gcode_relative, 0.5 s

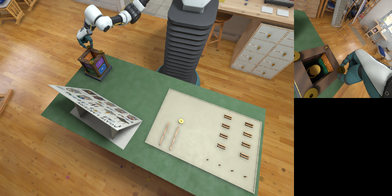R 495 -573 173, -3 0 -100, 37 -93 -1, 9, tips 13 30 125, 18 64 125, 7 44 69, -10 42 61, -22 41 55. Base. Camera 1055 46 823, -43 -19 -88, -33 94 -4

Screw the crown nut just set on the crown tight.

G91 G1 X0.0 Y0.0 Z0.0 A0.0 B0.0 C0.0 S15.7
M100 (thumb) -3.8 -18.6 3.6
M100 (index) -0.5 18.2 4.0
